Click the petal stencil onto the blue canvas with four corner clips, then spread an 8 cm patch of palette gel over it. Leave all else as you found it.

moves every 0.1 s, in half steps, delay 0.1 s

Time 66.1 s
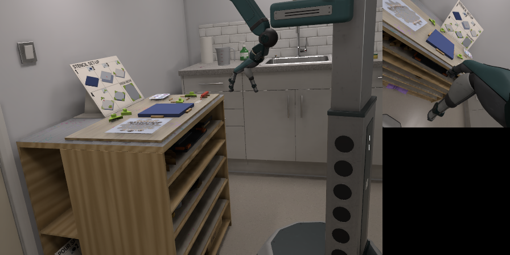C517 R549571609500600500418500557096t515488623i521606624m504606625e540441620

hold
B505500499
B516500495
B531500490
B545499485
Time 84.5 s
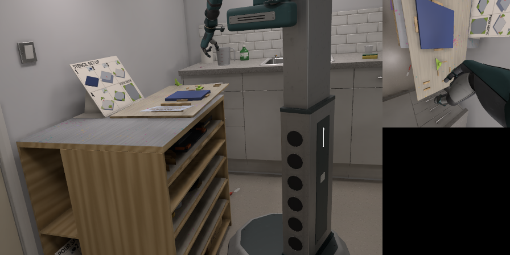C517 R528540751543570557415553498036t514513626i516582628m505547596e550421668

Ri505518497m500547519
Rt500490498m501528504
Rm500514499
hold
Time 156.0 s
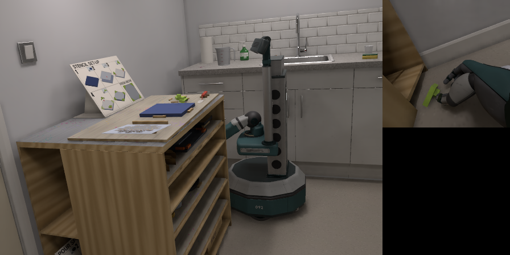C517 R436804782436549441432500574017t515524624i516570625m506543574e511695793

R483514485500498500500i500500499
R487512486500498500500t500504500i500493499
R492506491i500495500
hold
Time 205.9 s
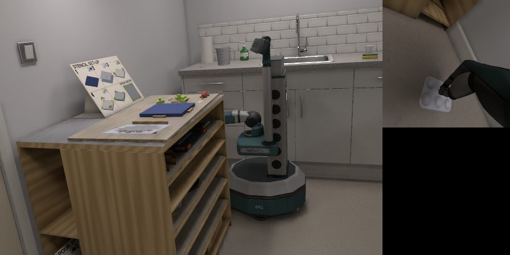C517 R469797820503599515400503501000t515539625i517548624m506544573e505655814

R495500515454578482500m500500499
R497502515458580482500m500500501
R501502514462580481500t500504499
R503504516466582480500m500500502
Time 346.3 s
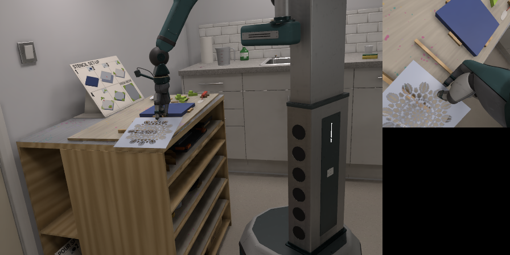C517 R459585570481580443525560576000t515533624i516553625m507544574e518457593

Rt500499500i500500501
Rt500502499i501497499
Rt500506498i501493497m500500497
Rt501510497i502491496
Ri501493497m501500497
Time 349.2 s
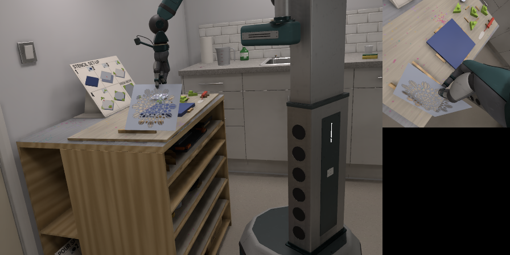C517 R461554584481580443525560576000t515537623i517549624m506544563e528431604

R494436532
R495436538
R496440542
R495462527
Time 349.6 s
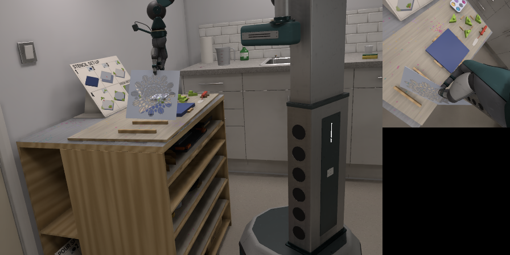C517 R459541591481580443525560576000t515537623i517549624m506544563e533424608

R498486511
hold
Rt502508498i501496499m500501499
hold
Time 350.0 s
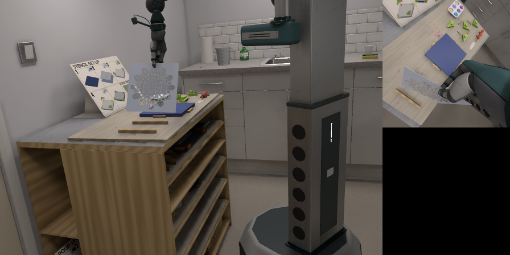C517 R459536595481580443525560576000t515537623i517549624m506544563e535422610

hold
R492500512500476500500t502508498i501494498
R482500524500450500500
R477500531500438500500
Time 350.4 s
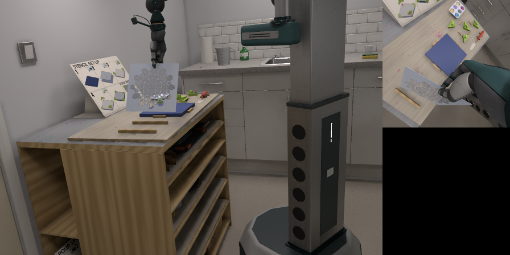C517 R459536595484580442520560577000t516538623i518549625m506545562e534422610

R479500528500436500500
R481500526500436500500t501509497i500493498
R480500524500438500500
R480500524500438500500
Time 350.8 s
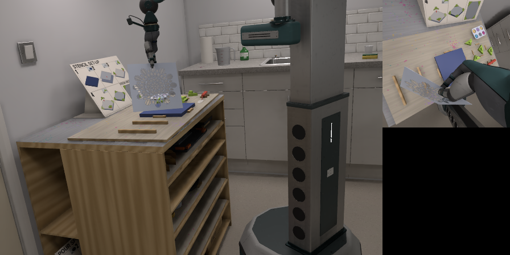C517 R455536601512580441484560578000t516538624i517549625m506545562e530426614

R480500524500438500500
R482498524500436502500
R486500521500436502500
R489500518500438500500
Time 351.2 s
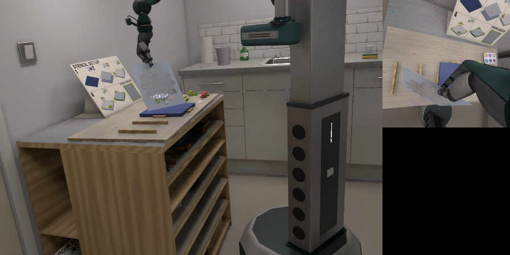C517 R452536607537580453451560563000t515538624i517549625m506545562e526432617

R491500518500438500500
R493500518500436500500
R495500517500436500500
R499500515500438500500
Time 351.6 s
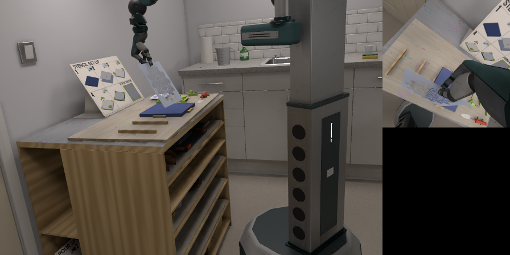C517 R451536611554580474428560534000t515538624i517549625m506545562e524436618

R501500514500438500500
R505500513500438500500t502510497
R509500515500436500500
R510500512500436500500
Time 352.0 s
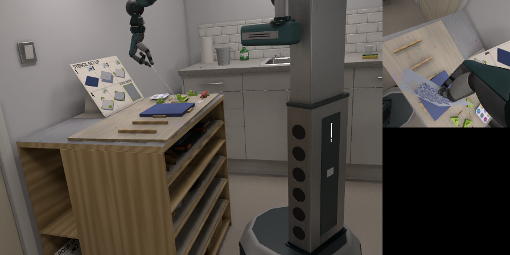C517 R451536616560580501420560499000t515538624i517549625m506545562e522438618

R512500512500438500500
R516500511500438498500
R519500513500436498500
R519500515500436500500
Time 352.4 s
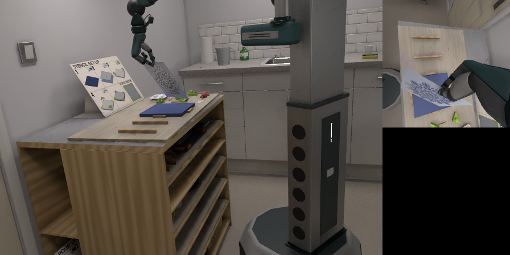C517 R453536619554580527429560464000t515538624i517549625m506545562e523437618

R519502517500438500500
R522504520500438500500
R524508528500438500500
R528514539500446498500
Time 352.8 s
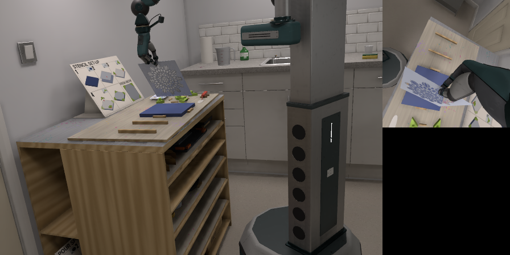C517 R457537623536580548453560436000t515538624i517549625m506545562e525433618

R529518545500456498500
R519512533500474500500
hold
R500500500
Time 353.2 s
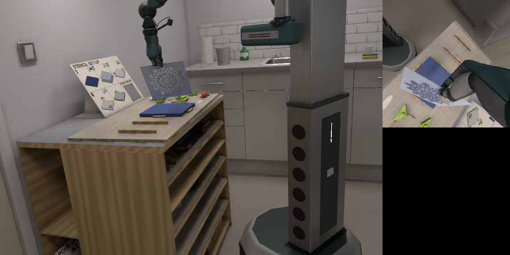C517 R461540632519580557475560424000t515538624i517549625m506545562e527430621

hold
hold
hold
R498526488501518506500
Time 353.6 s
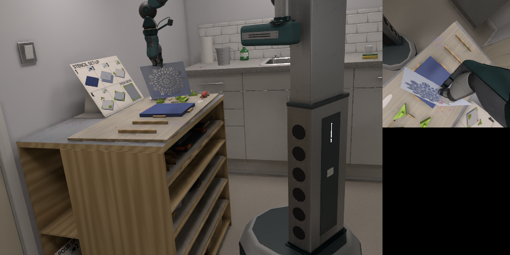C517 R461540632519580557476560424000t515538624i517549625m506545562e527430621

R495554474500534510500
R491560465500528508500
R489552461t503508497i501495498
R487554454t501503499i500498499
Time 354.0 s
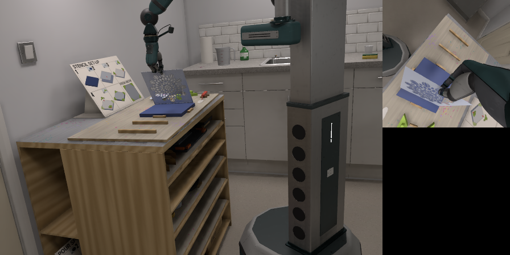C517 R460548627524581554461559429000t515538624i517549625m506545562e525434620

R486562450t500499500i500501500
R487568452500500502500t500496500i500503500
R488572459t500498500i500501500
R492574467t500497500i499503500
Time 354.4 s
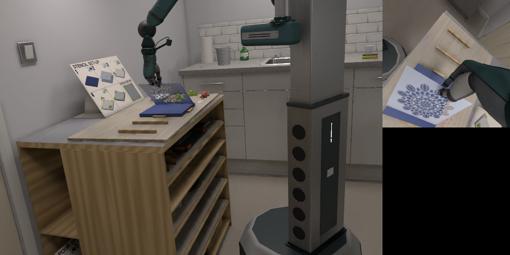C517 R457561617524581553460558429000t515536624i517551625m506545562e520444614

R495574474t500493500i498511500m500500502
R496570480t500490500i498515500m500497504
R495564487t500494500m500500506
R496556491m500498505
